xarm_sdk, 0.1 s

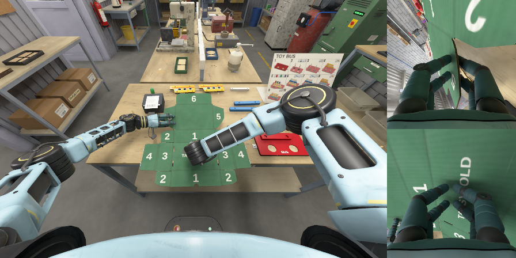R 440 -9 873, 50 0 -87, -87 -1 -50, 6, tips 19 -12 131, 19 10 131, -19 10 130, -19 -12 131. L 604 114 917, 35 -89 -30, 39 43 -81, 0, tips 19 8 130, 19 -6 130, -19 -7 130, -19 7 131. Base. Head 0 52. Camera 127 1 1444, 62 0 -79, 0 -100 0
right.set_servo_cartesian([439.7, -9.2, 873.0, -150.0, -0.2, -89.5])
right.set_gripper_position(43)
right.move_thumb(18.6, -12.0, 130.9)
right.move_index(18.6, 9.8, 130.6)
right.move_middle(-18.6, 10.2, 130.3)
right.move_ring(-18.6, -11.6, 131.2)
left.set_servo_cartesian([604.2, 113.9, 917.0, -110.4, 30.2, -168.8])
left.set_gripper_position(0)
left.move_thumb(18.6, 7.7, 129.6)
left.move_index(18.6, -6.2, 130.2)
left.move_middle(-18.6, -6.6, 130.2)
left.move_ring(-18.6, 7.0, 130.6)
base.move(0.0, 0.0, 0.0)
head.move(-0.1, 51.7)

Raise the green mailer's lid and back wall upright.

right.set_servo_cartesian([440.2, -9.5, 867.5, -150.2, -0.1, -89.4])
right.set_gripper_position(148)
right.move_thumb(18.6, -11.6, 131.2)
right.move_index(18.6, 23.1, 134.6)
right.move_middle(-18.6, 23.8, 134.1)
right.move_ring(-18.6, -11.9, 131.3)
left.set_servo_cartesian([594.6, 114.5, 929.4, -107.4, 36.9, -167.9])
left.move_thumb(18.6, -6.3, 122.6)
left.move_index(18.6, 15.8, 116.9)
left.move_middle(-18.6, 15.8, 116.5)
left.move_ring(-18.6, -16.9, 116.9)
base.move(-0.2, -0.1, 0.0)
head.move(-0.2, 51.7)
